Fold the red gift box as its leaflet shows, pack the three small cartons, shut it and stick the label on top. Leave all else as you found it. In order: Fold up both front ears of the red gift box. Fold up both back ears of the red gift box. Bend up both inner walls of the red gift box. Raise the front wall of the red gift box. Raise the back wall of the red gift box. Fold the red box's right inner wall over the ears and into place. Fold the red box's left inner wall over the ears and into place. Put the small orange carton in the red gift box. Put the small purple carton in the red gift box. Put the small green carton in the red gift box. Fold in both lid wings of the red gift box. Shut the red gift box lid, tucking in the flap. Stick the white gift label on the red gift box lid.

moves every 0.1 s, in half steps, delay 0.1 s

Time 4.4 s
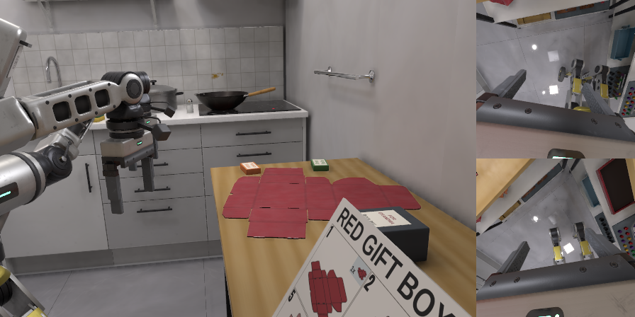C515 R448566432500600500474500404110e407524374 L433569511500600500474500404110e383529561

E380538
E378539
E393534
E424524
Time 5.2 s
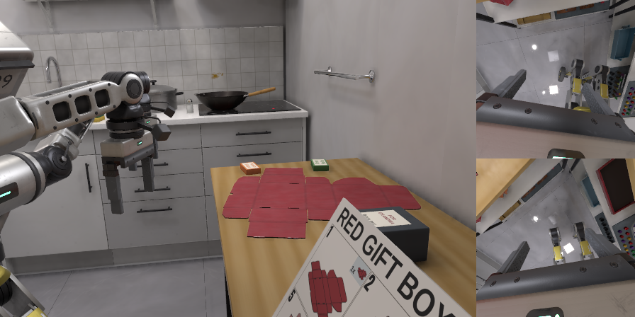C515 R448566431500600500474500404110e407524374 L433569511500600500474500404110e383529561

hold
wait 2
R500496500 L500496500
R500486500e500486500 L500486500e500486500
R500470500e500468500 L500470500e500470500
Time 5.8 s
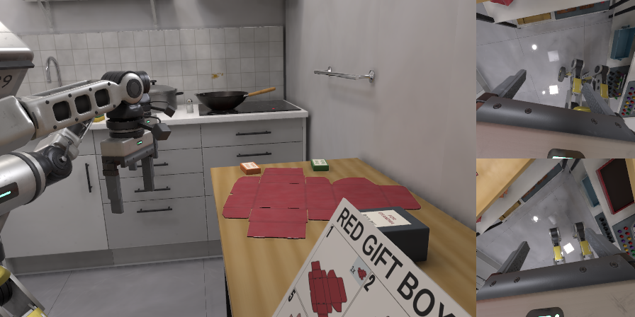C515 R448566431500600500474500404110e407524374 L433569511500600500474500404110e383529561

R500456500e500458500 L500456500e500458500
R500448500e499454503 L500448500e499452498
R500450500e499454503 L500450500e499452498
R500454500e500456500 L500454500e499456498
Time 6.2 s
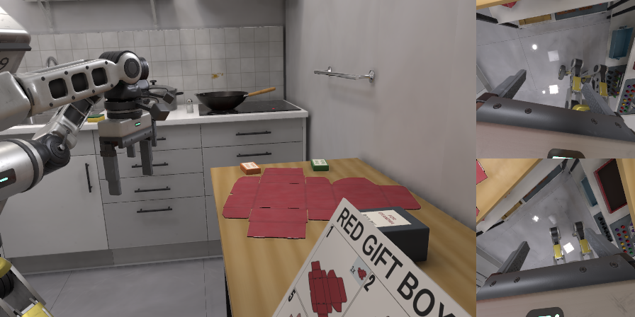C515 R448556431500600500473500404110e406516374 L433559511500600500474500404110e383521560

R500458500e500458500 L500460500e500458500
R500460500e500458500 L500460500e500460500
R500462500e500460500 L500460500e500460500
R500462500e500460500 L500460500e500460500
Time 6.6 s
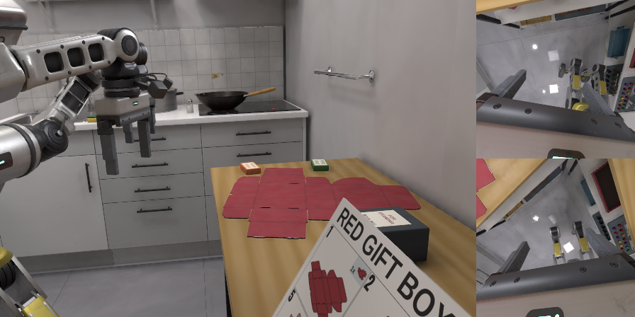C515 R448546431500600500474500404110e406506374 L433550511500600500474500404110e383511560

R500464500e501462497 L500464500e501462502
R498472501e503464495 L500474500e501468504
hold
hold
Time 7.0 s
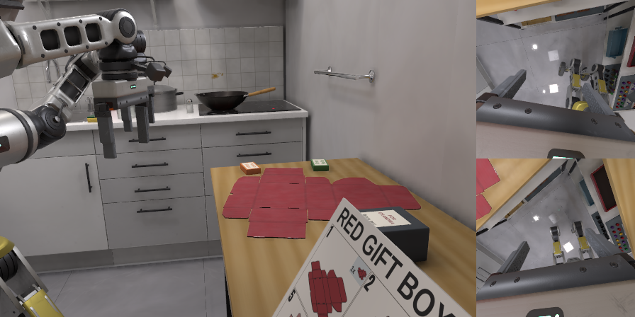C515 R448540432500600500474500404110e407498374 L433543511500600500474500404110e383503561

hold
hold
R500498500 L500498500
hold
B500500505
